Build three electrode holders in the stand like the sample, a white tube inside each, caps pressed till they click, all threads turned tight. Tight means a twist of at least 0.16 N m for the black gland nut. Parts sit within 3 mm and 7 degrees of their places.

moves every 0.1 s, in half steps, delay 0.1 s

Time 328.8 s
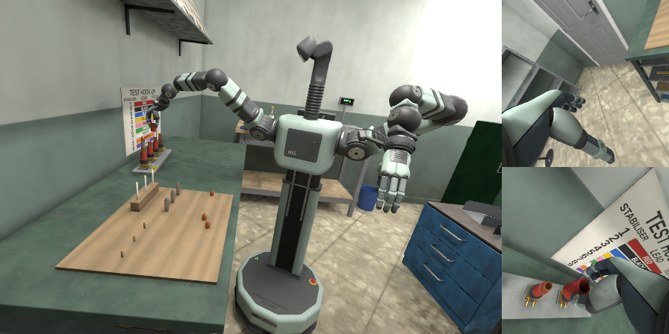C520 R379563550501600500410501544021t512522604i520556605m505555605r492536547e461500510 L582553373500600499541501591081t513510603i518411604m503411605r489410602e651501430

R483518612500506500500
R483516612502506500500
R483516612502508502500
R484516606500506502500
R490526579500504500500
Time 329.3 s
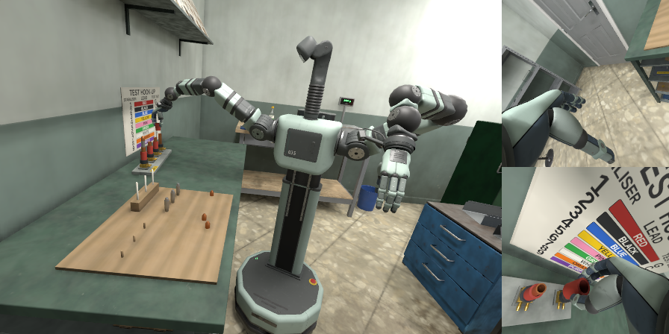C520 R373568582501600500413501549021t512522604i520556605m505555605r492536547e455509535 L582553373500600499541501591081t513510603i518411604m503411605r489410602e650501430

R494532551500504500500
R498520524
hold
hold
hold
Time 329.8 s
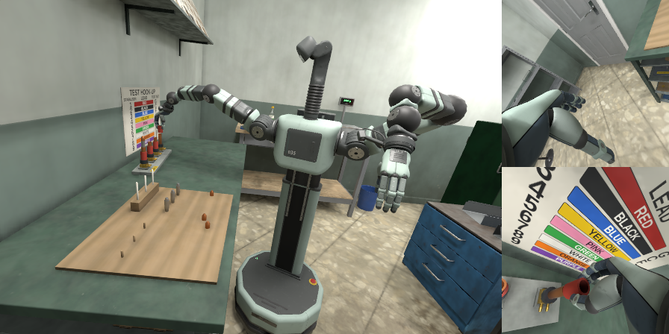C520 R372573588501600500414501551021t512522604i520556605m505555605r492536547e454514541 L582553373500600499541501591081t513510603i518411604m503411605r489410602e650501430

hold
hold
hold
R504496500
hold
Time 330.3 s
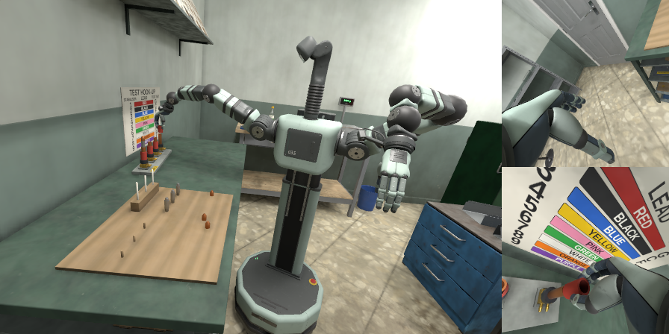C520 R372572588501600500414501551021t512522604i520556605m505555605r492536547e454514541 L582553373500600499541501591081t513510603i518411604m503411605r489410602e650501430

hold
hold
R500504500504500502500
R498508498506500504500
R500510498506500504500
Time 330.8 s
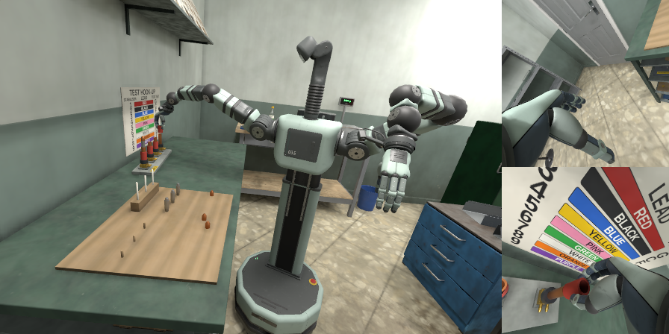C520 R372574588500600503414498551021t512522604i520556605m505555605r492536547e453514539 L582553373500600499541501591081t513510603i518411604m503411605r489410602e650501430

R502508500
R504510502
R504512504
R504514504
R502514502
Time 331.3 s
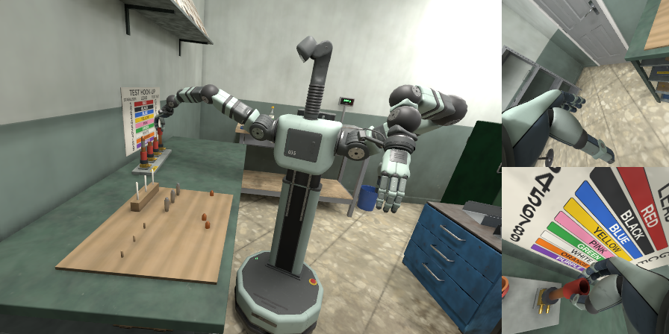C520 R372577588499600504414497551021t512522604i520556605m505555605r492536547e452515538 L582553373500600499541501591081t513510603i518411604m503411605r489410602e650501430

R502508500
hold
hold
R504498502
R504500502
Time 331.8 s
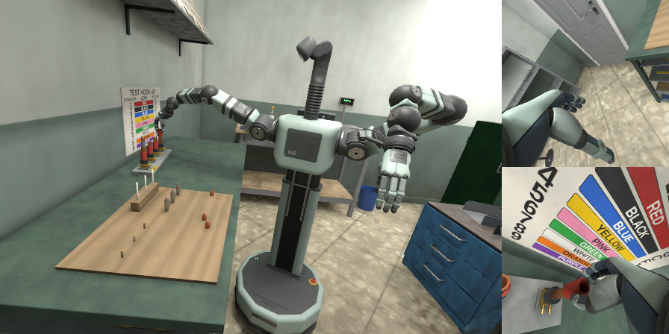C520 R372578588499600504414498551021t512522604i520556605m505555605r492536547e452515538 L582553373500600499541501591081t513510603i518411604m503411605r489410602e650501430

R502510500
R502522500
R502532500i499493499m501494498
R502534500
R504532502
